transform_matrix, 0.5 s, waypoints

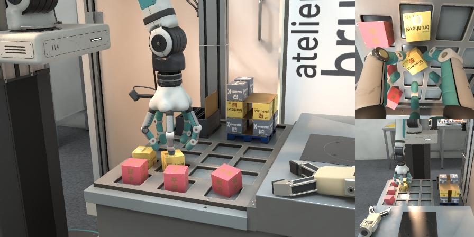R 501 -44 75, 0 0 -100, 76 65 0, 68, tips 0 -42 146, 40 -13 147, 25 34 146, -25 34 147, -40 -13 147. Base. Camera 978 -974 446, -43 86 -28, 90 43 -4
matrix: -0.653 0.757 0.004 0.501 0.757 0.653 0.000 -0.044 -0.002 0.003 -1.000 0.075; gripper: 0.068; thumb: 0.000 -0.042 0.146; index: 0.040 -0.013 0.147; middle: 0.025 0.034 0.146; ring: -0.025 0.034 0.147; little: -0.040 -0.013 0.147
base: 0.000 0.000 0.000

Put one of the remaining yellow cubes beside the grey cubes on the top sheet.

matrix: -0.647 0.762 0.004 0.502 0.762 0.647 -0.002 -0.041 -0.004 0.002 -1.000 0.056; gripper: 0.059; thumb: 0.000 -0.037 0.146; index: 0.035 -0.011 0.147; middle: 0.023 0.031 0.146; ring: -0.022 0.030 0.147; little: -0.035 -0.011 0.147
